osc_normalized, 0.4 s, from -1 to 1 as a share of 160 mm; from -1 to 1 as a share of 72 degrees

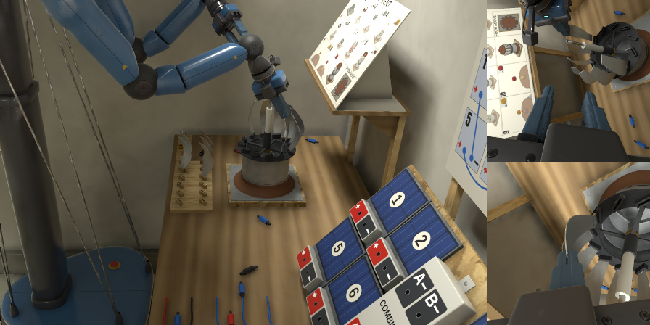R 684 -73 305, 49 -2 -87, -83 31 -47, 0. L 567 158 448, 52 -63 -59, -48 36 -80, 38. Base. Camera 451 -1423 893, 8 87 -49, 100 -6 4

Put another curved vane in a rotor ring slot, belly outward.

[0.010, 0.015, -0.002, 0.000, 0.000, 0.000, 1.00, 0.000, 0.000, 0.000, 0.000, 0.000, 0.000, 0.20, 0.000, 0.000, 0.000]
